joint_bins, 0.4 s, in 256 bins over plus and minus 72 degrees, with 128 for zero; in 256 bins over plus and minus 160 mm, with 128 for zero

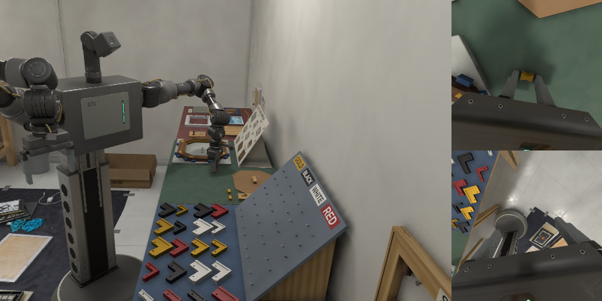R joints 147 45 -132 113 -78 34 147, 450 -374 1171, 0 0 -100, 0 -100 0, 110. L joints 83 98 -117 118 -59 -15 -53, 233 566 822, 0 1 -100, 35 -94 -1, 34. Torso joints 757. Base. Camera 1445 -761 1643, -61 70 -37, 75 67 5

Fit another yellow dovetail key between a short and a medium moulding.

128 128 128 128 128 128 128 255 128 128 128 128 128 128 128 46 128 128 128 128
